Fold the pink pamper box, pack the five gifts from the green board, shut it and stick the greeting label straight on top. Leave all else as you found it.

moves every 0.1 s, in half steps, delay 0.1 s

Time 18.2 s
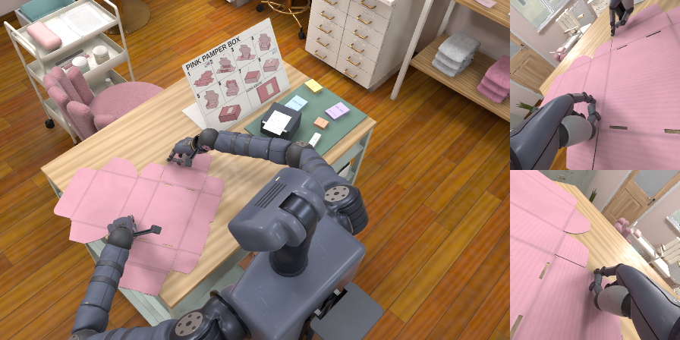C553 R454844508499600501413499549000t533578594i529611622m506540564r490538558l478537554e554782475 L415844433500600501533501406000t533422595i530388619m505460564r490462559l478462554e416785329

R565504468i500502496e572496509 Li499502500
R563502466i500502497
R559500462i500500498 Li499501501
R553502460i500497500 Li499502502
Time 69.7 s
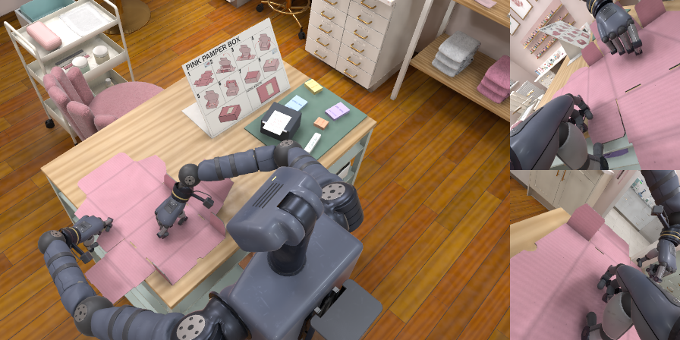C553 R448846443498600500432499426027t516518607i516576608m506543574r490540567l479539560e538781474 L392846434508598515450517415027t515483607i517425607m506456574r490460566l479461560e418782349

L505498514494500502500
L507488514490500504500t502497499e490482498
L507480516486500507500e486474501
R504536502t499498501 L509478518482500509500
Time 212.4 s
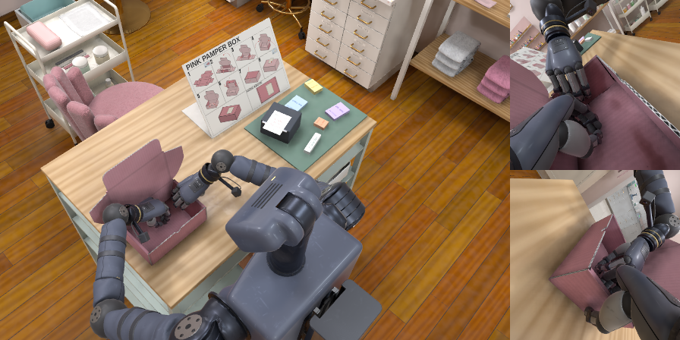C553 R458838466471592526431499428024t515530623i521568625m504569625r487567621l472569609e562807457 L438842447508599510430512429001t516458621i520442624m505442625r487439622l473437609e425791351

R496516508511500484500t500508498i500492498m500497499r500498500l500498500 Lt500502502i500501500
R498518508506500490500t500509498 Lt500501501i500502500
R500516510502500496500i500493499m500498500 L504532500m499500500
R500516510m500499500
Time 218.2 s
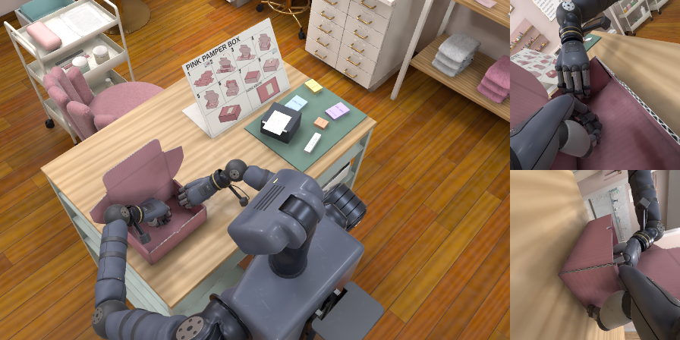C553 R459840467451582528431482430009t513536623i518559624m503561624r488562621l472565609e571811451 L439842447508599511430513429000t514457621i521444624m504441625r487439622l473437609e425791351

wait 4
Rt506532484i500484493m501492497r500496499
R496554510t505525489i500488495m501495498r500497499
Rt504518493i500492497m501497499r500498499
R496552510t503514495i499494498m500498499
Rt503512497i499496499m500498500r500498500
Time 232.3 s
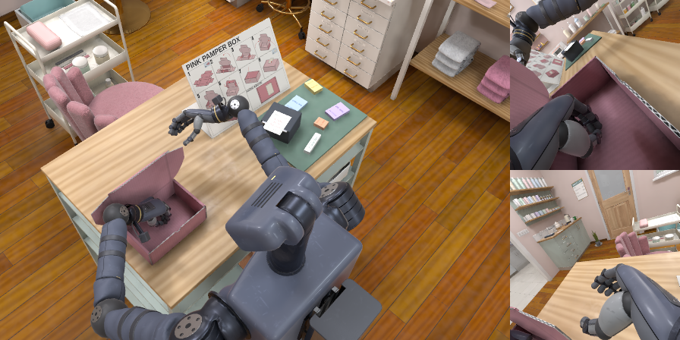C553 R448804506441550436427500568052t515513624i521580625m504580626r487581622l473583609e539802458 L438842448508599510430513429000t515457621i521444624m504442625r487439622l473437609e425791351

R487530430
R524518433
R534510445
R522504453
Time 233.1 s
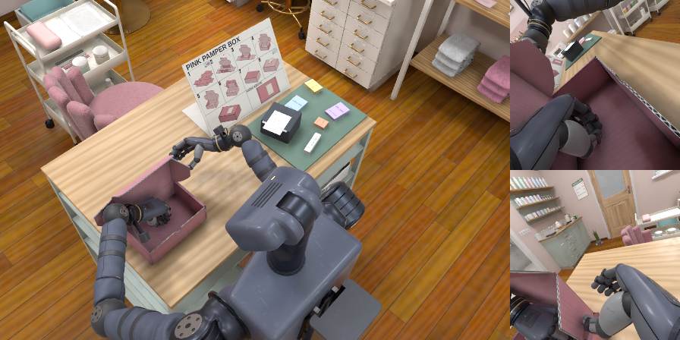C553 R452808481441550437427500569048t514517624i521580625m504580626r487581622l473583609e550815444 L438842448508599510430513429000t515457621i521444624m504442625r487439622l473437609e425791351

R465504461500512500500e509508486
R457504472500516498500t502495500e504506492
R449504486496518494500t502497500e490498502
R444502500492518492500t502499500e477488515
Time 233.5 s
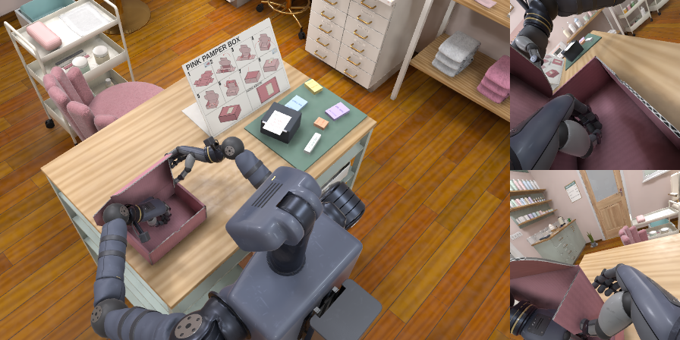C553 R444809474435551443434501575055t514511624i521580625m504580626r487581622l473583609e552817440 L438842448508599510430513429000t515457621i521444624m504442625r487439622l473437609e425791351

R448506512487516486500e469480527
R455510520483512481500t502502500e459476530
R463510523481506479500e455472528
R471512521483502481500t502504500e465470531
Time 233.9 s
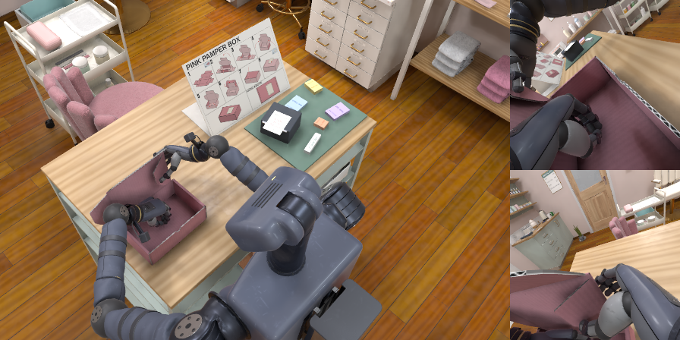C553 R434810476437552443443519580056t515510624i521580625m504580626r487581622l473583609e542811447 L438842448508599510430513429000t515457621i521444624m504442625r487439622l473437609e425791351

R481508515487502486500e481478525
R490506510t502505500
R494504506498500498500t501505500
R500504506500500500500t501506500
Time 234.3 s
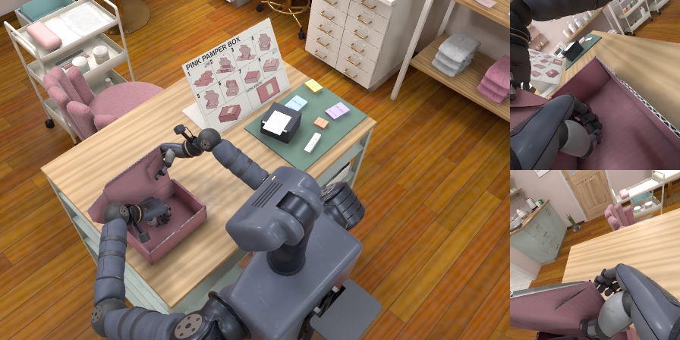C553 R432810478440553440445527579055t516510624i521580625m504580626r487581622l473583609e540808450 L438842448508599511430513429000t515457621i521444624m504442625r487439622l473437609e425791351

R524498513508500506500
R549494522515500513500
R561492528517500517500t500504500
R561492528515498517500
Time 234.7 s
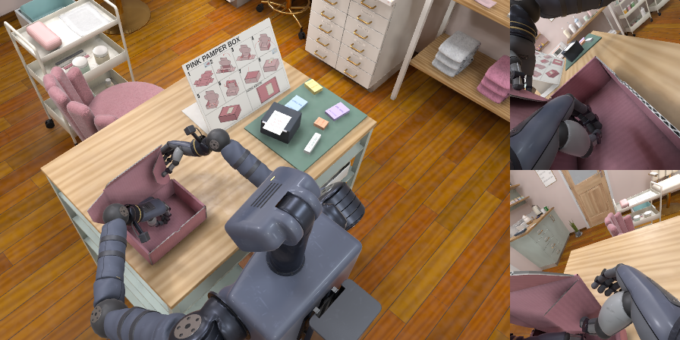C553 R439809481436553444443517581051t516514624i521580625m504580626r487581622l473583609e546810450 L438842448508599511430513430000t515457621i521444624m504441625r487439622l473437609e425791351

R557492524511488516500
R555494522508478512500t499499500
R557494522506474510500t499497500
R553494522504474508500
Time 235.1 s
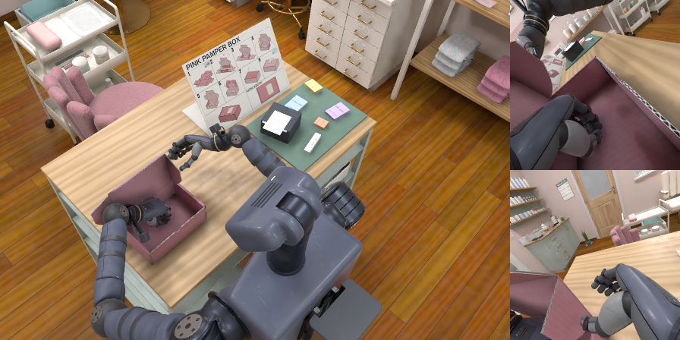C553 R452806485437551442434503575049t516516625i521580625m504580626r487581622l473583609e559811451 L438842448508599511430513430000t515457621i521444624m504442625r487439622l473437609e425791351

R531498515502484504500
R508500506
hold
hold
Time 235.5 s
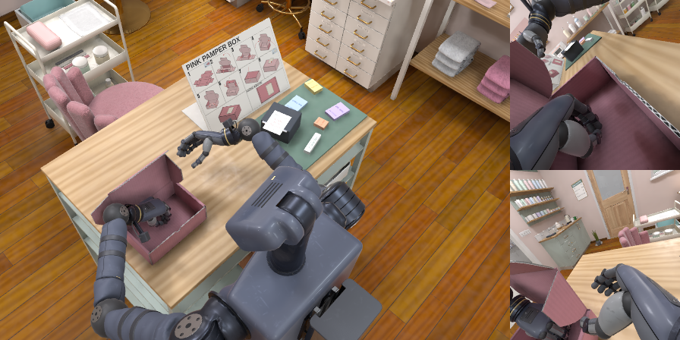C553 R459805487441550437427500568052t515513625i521580625m504580626r487581622l473583609e563809454 L438842448508599511430513430000t515457621i521444624m504442625r487439622l473437609e425791351

R500504496510488502500t500504500i500496500m500495500r500496500l500495500 L501490484496498500500
R504502488522478503500t500512500i500488500m500488500r500488500l500487500 L503448468496494500500t500513504i500492502m499494501r500495500l499496501
R505498480526474503500t500512500i500488500m500488500r500488500l500487500 L504418454t500519502i500485501m499486500r500489500l499488501
R507494474528474503500t500511500i500488500m500487500r500487500l500487500 L506416438t500521501i500480500m500481500r500484500l499485501
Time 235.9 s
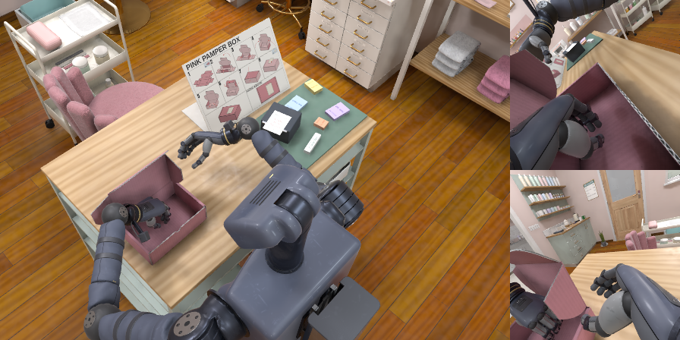C553 R460806486447556436420492560037t515520625i521572626m504572626r487574622l473574609e564809455 L439835443508599509432512427014t515467624i521438626m504438626r487436622l472434610e423790346

R509494476528474503500t500510500i500494500m500494500r500494500l500495500 L498422432t500517500m500485500l500487499
R509498480526474503500t500504500i500494500m500494500r500494500l500495500 L484426435500498498500r500491500l501491499
R507500480526474503500t500504500i500496500r500496500l500497500 L468434443498492492500
R507498478526474503500t500503499i500497499m500497499 L458446451497484484500e480472445
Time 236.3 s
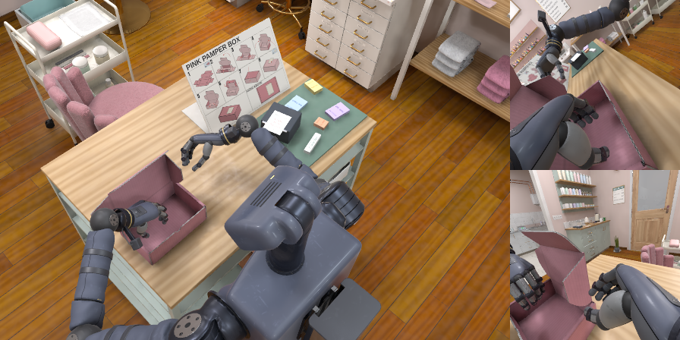C553 R462806480459570441409478536017t515530625i521562626m504562626r487563622l473565609e564806458 L436816427509599509435513425051t515486624i521420625m504420626r487420622l473417609e415784329

R507496478526474503500t501511497i500494498m500496498 L457460464497478480500
R507498478526474503500t500502500i500499500m500499500 L461474477499476478500
R509498478526474503500i500501501 L466488487499474476500
R509498478526474503500 L468492491497472476500
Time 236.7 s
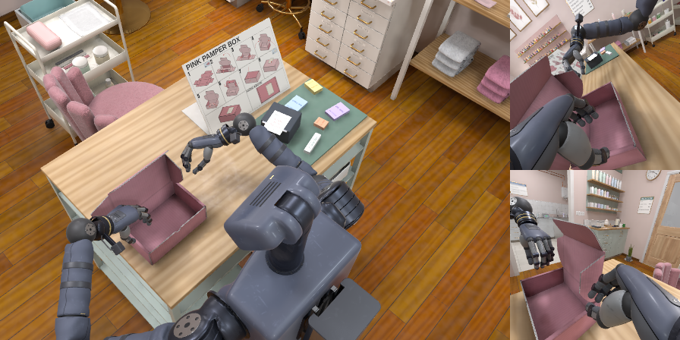C553 R464805476468579448405471515008t516536624i521559625m504560625r487562622l473564609e564805459 L429810422522597511450521416052t515487624i521420625m504420626r487420622l473417609e413781322

R509498478526474503500 L470494493497472476500
R507498478526474503500 L470496495499474476500
R509498476526474503500 L470496495499474478500
R509498478526474503500 L472496495497472478500
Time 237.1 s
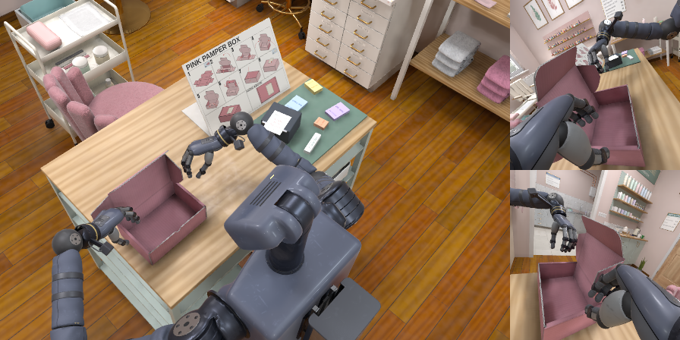C553 R466805470476589461406468487012t515534624i521561626m504560626r487562622l473564609e564803462 L421808421538591517476527407052t515487624i521420625m504420626r487420622l473417609e414783315

R509498478526474503500 L472498495497472476500
R509498476526474503500 L472498495499474476500
R509500474526474503500 L472498495499474478500
R507500476526474503500 L472496493499472478500
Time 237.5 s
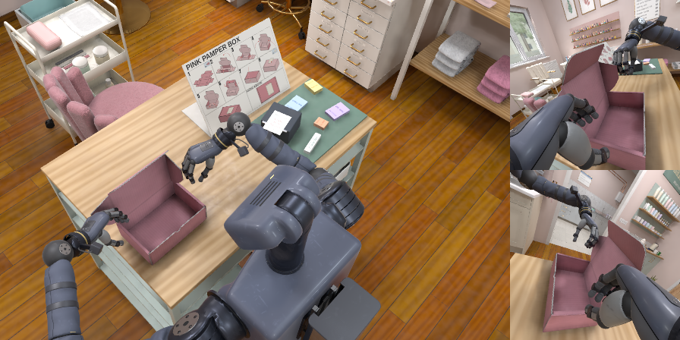C553 R468805466480595476412471462012t515534624i521561626m504560626r487562622l473564609e564801464 L416807420549583525501528404052t515487624i521420625m504420626r487420622l473417609e415783311

R507500474526474503500 L472496493499472478500
R505500472526474503500 L474496495497474478500
R501504470526474503500 L474498495497474476500
R497506466524474503500 L472498495499472476500
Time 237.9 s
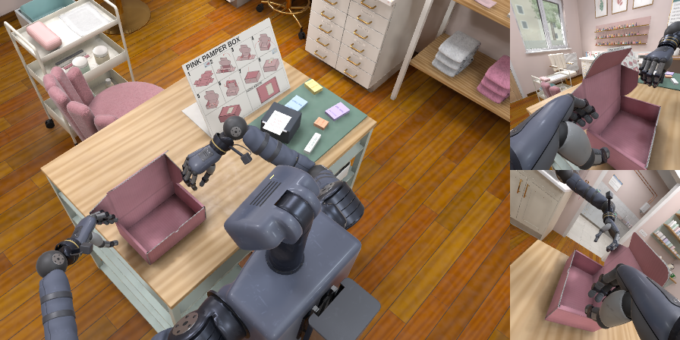C553 R470806460481598492423480440012t515534624i521561626m504560626r487562622l473564609e563799465 L410806419557574535525524406052t515487624i521420625m504420626r487420622l473417609e416784306

R482514455522476503500 L474498493499472478500
R464524443520480503500 L474496493499474478500
R448538440512488500500 L472498493499474478500e499490480
R436550442502496498500 L472498495497472476500
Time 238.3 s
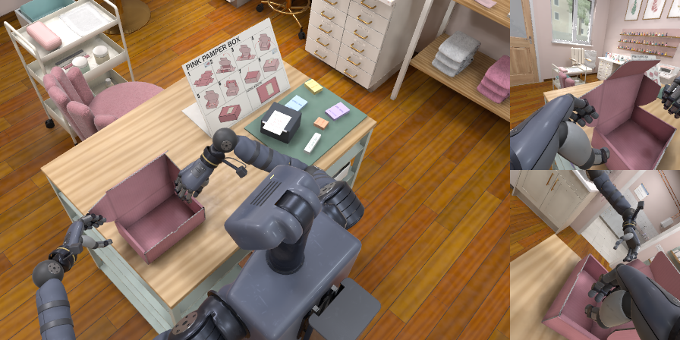C553 R462811449480598503433488427012t515534624i521561626m504560626r487562622l473564609e556801463 L404805418561564547548517414052t515487624i521420625m504420626r487420622l473417609e417783302

R438568454494500496500 L470498499497472476500
R451584466492500492500 L466498503499474478500
R465596475490498488500 L456498512499474478500
R473598483488498488500 L449498522499474480500
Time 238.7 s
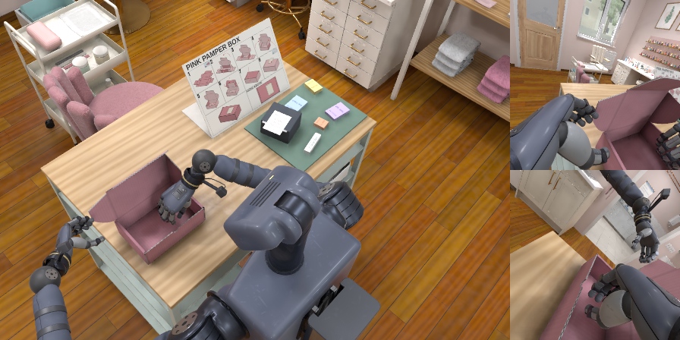C553 R451829440486599497433489427012t515534624i521561626m504560626r487562622l473564609e547806456 L395804419561554559567506426052t515487624i521420625m504420626r487420622l473417609e417782301

R486580493488500488500 L438502542499482486500
R496554498490500490500 L430504557498492492500
R500528502 L444502552
L463502537
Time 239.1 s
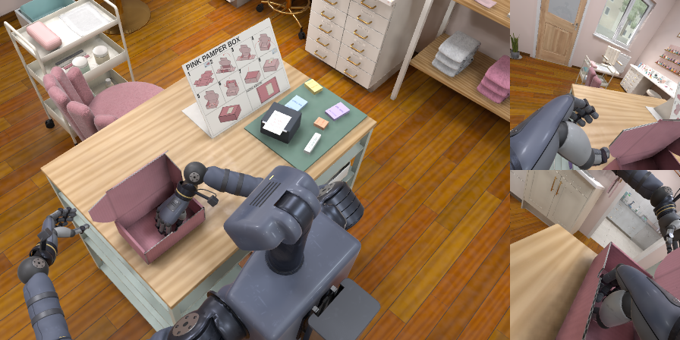C553 R449841439493599490432488427011t516534624i521561626m504560626r487562622l473564609e544807453 L383804428560549563573499432052t515487624i521420625m504420626r487420622l473417609e415783311

R502506500 L483502517500498502500
Rt499498500 L494500504
Rt499497501
hold
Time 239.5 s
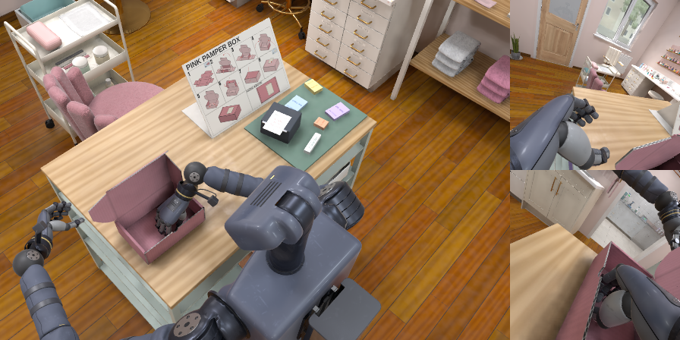C553 R449841439493599490432488427011t516534624i521561626m504560626r487562622l473564609e543807453 L379804432559550564573500432052t515487624i521420625m504420626r487420622l473417609e414783319

hold
R502512502t499497500
R500516502
R500518500
R500520500t498496501
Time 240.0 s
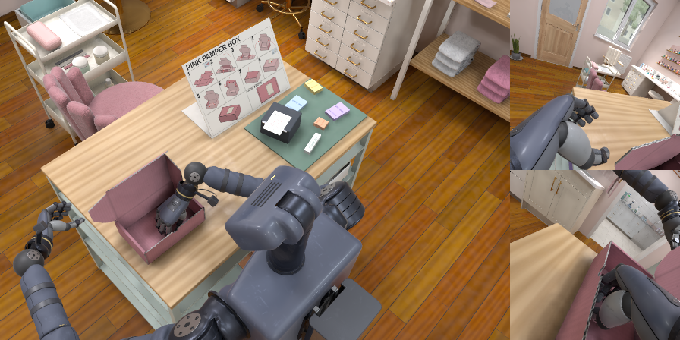C553 R449841439492599490432488428011t516534623i521561626m504560626r487562622l473564609e543807453 L380804432559550564573500432052t515487624i521420625m504420626r487420622l473417609e414783319

hold
Rt497495502
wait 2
R502522500t496494502 L527514527
L556524544
L569522517e505506476
